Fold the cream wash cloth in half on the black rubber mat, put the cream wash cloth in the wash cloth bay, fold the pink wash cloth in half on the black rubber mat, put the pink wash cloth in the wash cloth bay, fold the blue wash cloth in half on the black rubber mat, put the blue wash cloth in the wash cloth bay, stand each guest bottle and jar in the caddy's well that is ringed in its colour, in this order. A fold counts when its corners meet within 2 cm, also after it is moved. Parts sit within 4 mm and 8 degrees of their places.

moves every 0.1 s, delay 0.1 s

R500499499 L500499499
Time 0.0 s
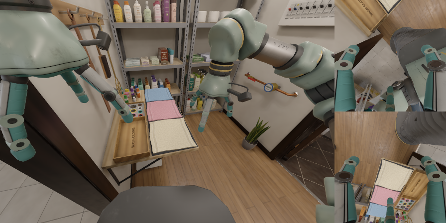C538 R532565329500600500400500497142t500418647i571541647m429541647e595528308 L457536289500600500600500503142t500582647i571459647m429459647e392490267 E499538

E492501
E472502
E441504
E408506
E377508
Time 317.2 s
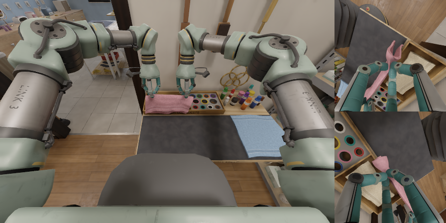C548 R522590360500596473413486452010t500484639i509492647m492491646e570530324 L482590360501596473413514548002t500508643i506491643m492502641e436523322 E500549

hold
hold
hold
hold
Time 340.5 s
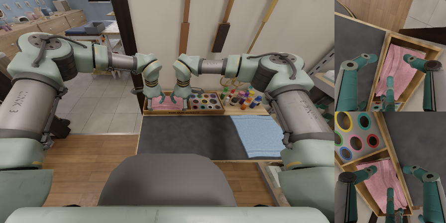C548 R523611367506599511427512433067t500458647i536521647m464521647e578540324 L481611366496599512430488570067t500541647i536479647m464479647e428529323 E500549

R502493504496478500500 L499493504497520500500
R502494504497477500500 L499494504497522500500
R502494504496477500500 L499494504496522500500
R502495504496476500500 L499495504496523500500
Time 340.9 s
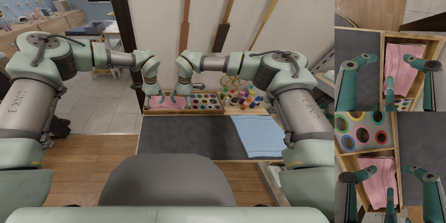C548 R523609368503600508445509417067t500458647i536521647m464521647e578538323 L481609368498600509448491585067t500541647i536479647m464479647e427529322 E500549

R503495504496476500500 L499496504496522500500
R502496503496476500500 L499497504497522500500
R503497503497477500500 L499497504497522500500
R502497503497478501500 L499497503497521500500
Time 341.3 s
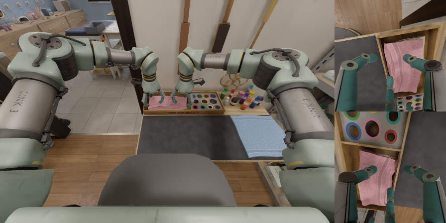C548 R524608369502600505468505405067t500458647i536521647m464521647e578537323 L481608369500600505469495595067t500541647i536479647m464479647e428529323 E500549

R502497503497479501500 L499497503497520500500
R501498503497480501500 L499498503497518500500
R501498503497482500500 L499499503497516500500
R501499502498484500500 L499499502498514500500
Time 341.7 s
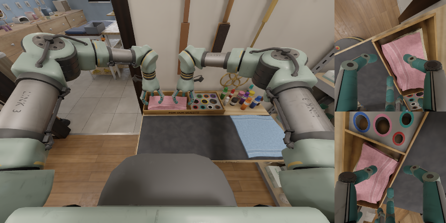C548 R524608371500600501490501401067t500458647i536521647m464521647e577537324 L480608371500600502490498599067t500541647i536479647m464479647e430530323 E500549

R501498501499489500500 L500499501498511500500
R501499500499493500500
hold
hold
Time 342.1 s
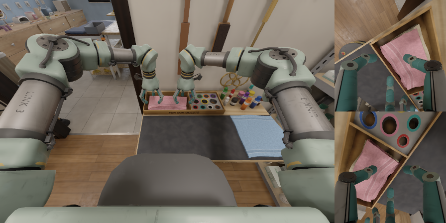C548 R525608371500600500500500400067t500458647i536521647m464521647e576537324 L481608371501600500499500600067t500541647i536479647m464479647e431530323 E500549

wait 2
R498500499502501499500
R497502499505501499500t500499500i501501500m499500500
R495505500507502498500
R495507501509502497500
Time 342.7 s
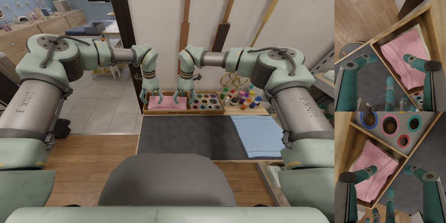C548 R524609371501600502500502400067t500458647i536521647m464521647e576537324 L480608371501600500499500600067t500541647i536479647m464479647e431530323 E500549

R494509501510502496500
R493510501511502496500t500499500i501500500m499501500
R492511501511502496500
R493512501511502497500
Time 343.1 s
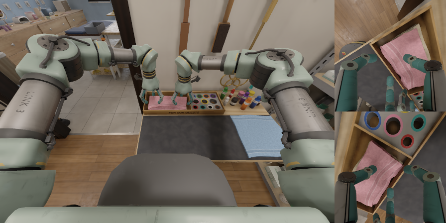C548 R522612372505599513498513401069t500457647i537521647m463521647e575538324 L480608371501600500499500600067t500541647i536479647m464479647e431530323 E500549

R494512501510502497500
R495512501509501498500
R495512500506501498500
R497512500504501499500
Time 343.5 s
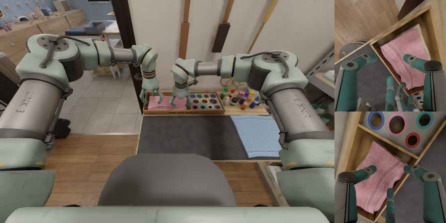C548 R521616374508597523497523403070t500457647i537521647m463521647e574540325 L480608371501600500499500600067t500541647i536479647m464479647e431530324 E500549

R498512499
R500512499
R500511498501500500500
R500510499
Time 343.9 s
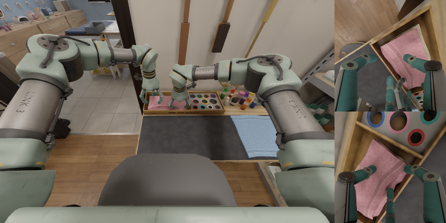C548 R520620374509596525496526403070t500457647i537521647m463521647e573543325 L481608371501600500499500600067t500541647i536479647m464479647e431530323 E500549

R500509499
R500508499
R500507499
R500505499
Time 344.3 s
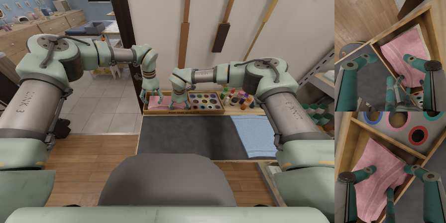C548 R520623374509596526496526404070t500457647i537521647m463521647e573544325 L480608371501600500499500600067t500541647i536479647m464479647e431530324 E500549

R500503500i500501500
R501502502500499500500i500503500
R501501503
R500500504
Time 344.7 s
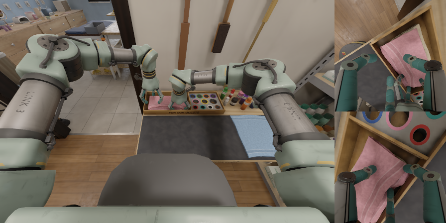C548 R520624374509596526497526403070t500457647i538520647m463521647e572545325 L480608371501600500499500600067t500541647i536479647m464479647e431530324 E500549

R500500504i500503500
R500499505500499500500
R500499505i500501500
R500499505m499500500
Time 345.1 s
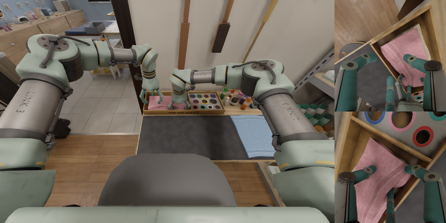C548 R520624376509596525498526403071t500457647i537524646m463522647e571546326 L480608371501600500499500600067t500541647i536479647m464479647e431530324 E500549

R500499505i500499500
R500499505501499500500i500498500
hold
Ri500498501
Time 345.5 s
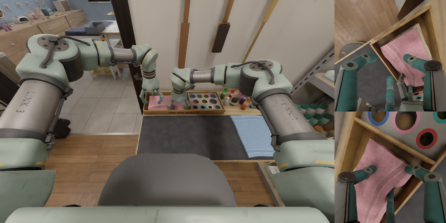C548 R520624378509596525498526403071t500457647i538523646m463522647e571546326 L480608371501600500499500600067t500541647i536479647m464479647e431530324 E500549

hold
hold
R500500499498502500500i500499500m500499500
R500500499497504499500
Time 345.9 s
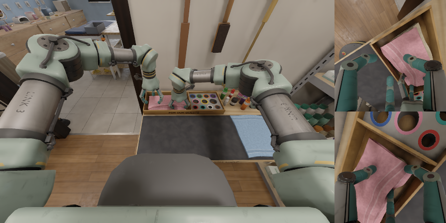C548 R520624378509596526499526403071t500457647i538522647m462522647e570546326 L481608371501600500499500600067t500541647i536479647m464479647e431530324 E500549

R500500498497506499500
R501499497498507500500
R501499496499507500500
R501499496500507501500
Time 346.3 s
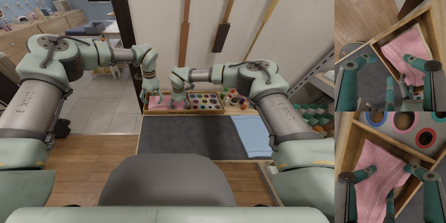C548 R520625378511597522492523403070t500457647i538520647m463522646e569546326 L480608371501600500499500600067t500541647i536479647m464479647e431530324 E500549

R501499496501507501500i499501500
R501499496501507501500
R501499496502506502500i499502500
R501500496502506502500
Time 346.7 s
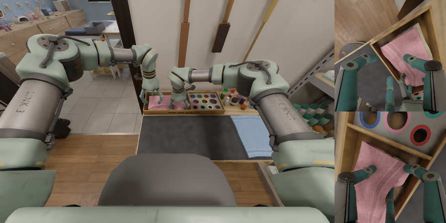C548 R520625377512597522485524404070t500457647i537521647m463521646e569546326 L480608371501600500499500600067t500541647i536479647m464479647e431530324 E500549

R501500496502506502500
R501500496502507502500
Ri500502500
hold
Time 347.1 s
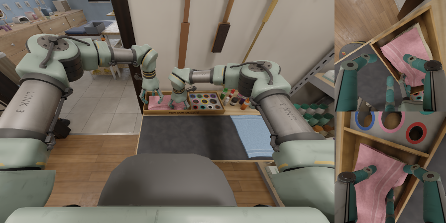C548 R521625376511597523478525406069t500457647i537519647m463521646e570546326 L480608371501600500499500600067t500541647i536479647m464479647e431530323 E500549

R500500497
Ri500506500
hold
Ri501507500
Ri501508500
R500499497
R500498497i501509500
R500497496
R500495496i502509500
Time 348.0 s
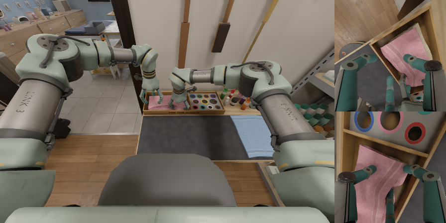C549 R521624376511597523478525406069t500457647i536521646m462521646e571546325 L480608371501600500499500600067t500541647i536479647m464479647e431530323 E500549

R499493496
R500491496
R500488496
R501486496
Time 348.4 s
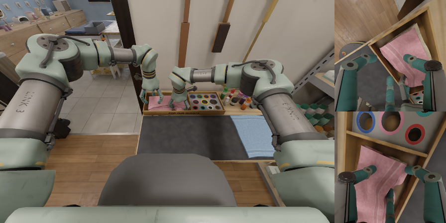C548 R521623375511597523477525406072t500457647i537526646m462521646e571545325 L480608371501600500499500600067t500541647i536479647m464479647e431530323 E500549

R502483497i501502501
R503483496499499501500i500496500
R504483495497497502500i499494500
R505483493494495503500
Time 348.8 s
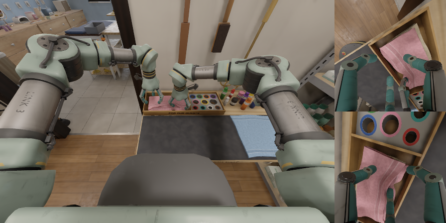C548 R521618374510597522478524406072t500457647i538525647m462521646e573542325 L480608371501600500499500600067t500541647i536479647m464479647e431530324 E500549

R506484492491493504500
R506485491490491504500
R507486490489491504500
R506487490489491504500
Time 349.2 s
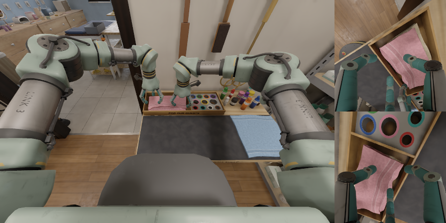C548 R523614372505599513485514402071t500457647i538522647m462521646e577540324 L480608371501600500499500600067t500541647i536479647m464479647e431530324 E500549

R506489491490492504500
R504492493492493503500
hold
R501497498498498501500
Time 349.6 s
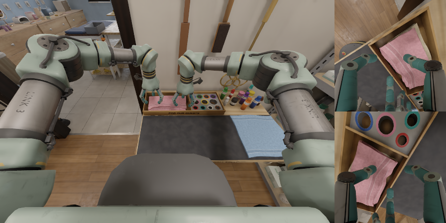C548 R525611369501600504493504400071t500457647i538522647m462521646e578539323 L481608371501600500499500600067t500541647i536479647m464479647e431530324 E500549

hold
hold
hold
R500499498501504499500t500502500i498498500m503499500
R500499497501509498500t500503500i497498500
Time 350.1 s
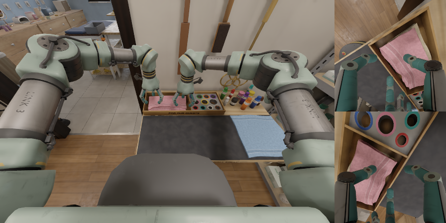C548 R525611369500600504493504400071t500457647i538522647m462521646e578539323 L480608371501600500499500600067t500541647i536479647m464479647e431530323 E500549

R499499496502514497500t500501500i499499500m501500500
R498499495503517497500t500503500i497498500m503498500
R498500495503519496500t500504500
R498500495503521495500t500503499i497498499
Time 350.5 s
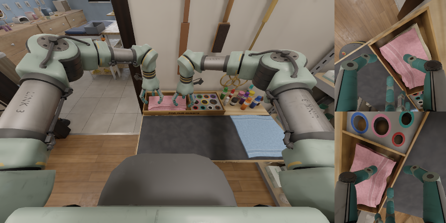C548 R524611369504600505479506402065t500460647i535520647m465520647e577538323 L480608371501600500499500600067t500541647i536479647m464479647e431530323 E500549

R498501495503522495500t500503499i497498499m503498499
R498502495504523495500t500505500i496498500m504498500
R498503495504523495500m504498500
R498503495504522496500i497498501m504498501
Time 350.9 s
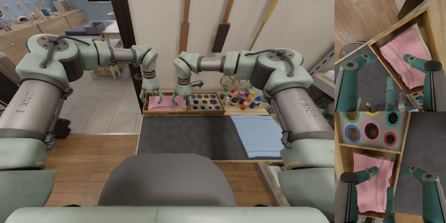C548 R524612367510599507457511410056t500465646i531518646m469518646e575538324 L480608371501600500499500600067t500541647i536479647m464479647e431530323 E500549

R498504495503521496500t500503500i496498500m504498500
R498505495503519496500
R498506496502516497500t500502500
R499506497502513497500t500502499i497498499m503498499
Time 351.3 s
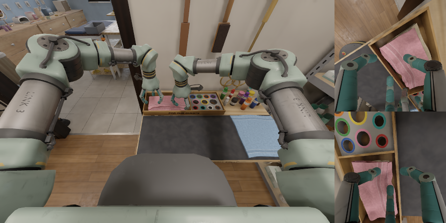C548 R523613366517598508439516423048t500468646i528516646m473516647e571539325 L480608371501600500499500600067t500541647i536479647m464479647e431530324 E500549

R499506497502509498500m503498499
R499506498501506498500t500499500i501500500m499500500
R500508498
R500509499500502500500t500497501i503502501m497502501
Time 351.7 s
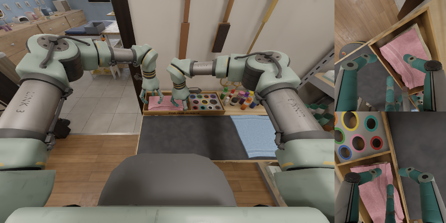C548 R523616366520598507432519430045t500469646i526515646m474515646e570540325 L481608371501600500499500600067t500541647i536479647m464479647e431530323 E500549

R501511499m497502501
R500512499t500498500
R500511499i501501500
R500511499
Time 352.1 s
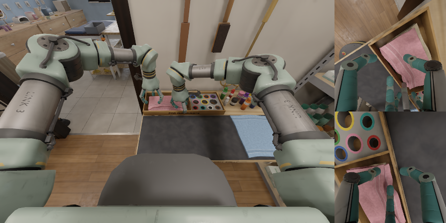C548 R523620366520598507431519430050t500466646i529517647m471516647e570543326 L481608371501600500499500600067t500541647i536479647m464479647e431530323 E500549

R500509498i501500500
R500509498
R500508498
R500507499
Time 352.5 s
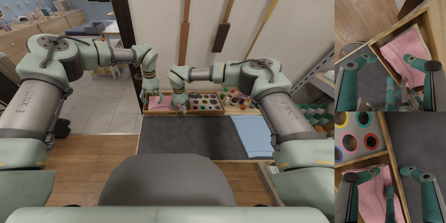C548 R523623366520598507431519430051t500466646i529517647m471517647e569545326 L481608371501600500499500600067t500541647i536479647m464479647e431530323 E500549

R500505499
R500504499
R500503499500503500500
R500501498500505500500
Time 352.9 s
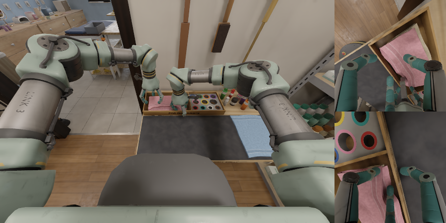C548 R523625366520598507431519430051t500466646i529517647m471517647e569547326 L480608371501600500499500600067t500541647i536479647m464479647e431530323 E500549

R500500498499508501500
R500499497499508501500
R500499497499509501500
R500499497499509501500m500501499
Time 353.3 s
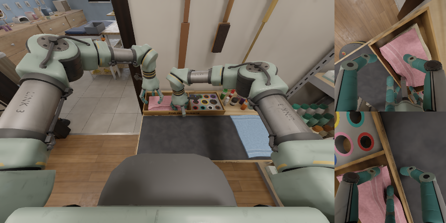C548 R523626365519598505425518436051t500466646i529517647m471517647e569547326 L480608371501600500499500600067t500541647i536479647m464479647e431530324 E500549

R499499497499509501500
R499499497499509501500
Rm499500500
hold
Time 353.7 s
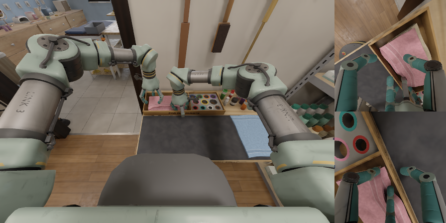C548 R523626365519598502419516443052t500466646i529517647m471517646e569548326 L480608371501600500499500600067t500541647i536479647m464479647e431530324 E500549

hold
hold
R500499499500503501500
R500499498499505502500m499500501
R500499498499507502500
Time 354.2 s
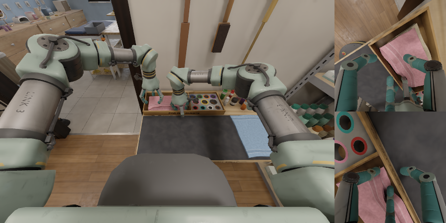C548 R523626365518598501418516446052t500466646i529517647m471517646e569548326 L480608371501600500499500600067t500541647i536479647m464479647e431530324 E500549

R500499498499508502500
R499499498499508502500
R499499497499508502500
R499499497499508502500
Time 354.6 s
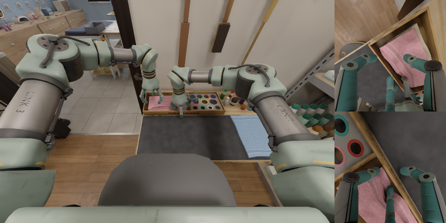C548 R522626364516599498413513452052t500466646i529517647m470517647e569549326 L480608371501600500499500600067t500541647i536479647m464479647e431530324 E500549

R500499497500508501500
R500499498500509501500
R499499498500508501500m500501500
hold
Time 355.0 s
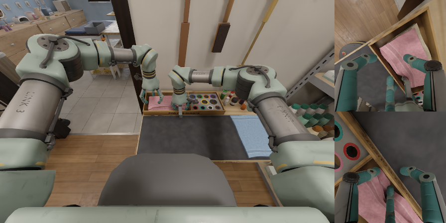C548 R522626364514599497409512460052t500466646i529517647m470517647e570550326 L480608371501600500499500600067t500541647i536479647m464479647e431530324 E500549

hold
hold
hold
L500499497500496501500
